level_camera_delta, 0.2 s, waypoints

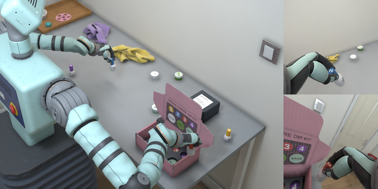R 189 1125 978, 18 90 39, 98 -21 2, 12, tips 13 25 104, 17 50 105, 4 49 105. L -152 1138 1536, 40 91 -1, -41 17 -89, 11, tips 13 -27 104, 17 -50 105, 3 -51 105. Base. Camera 2070, 0 67 75, 100 0 0

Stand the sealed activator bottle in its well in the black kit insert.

R500500500500500500488t501516495i500489496m500496498 L500500500500500500489t500485495i500508497m501509496 B509448506
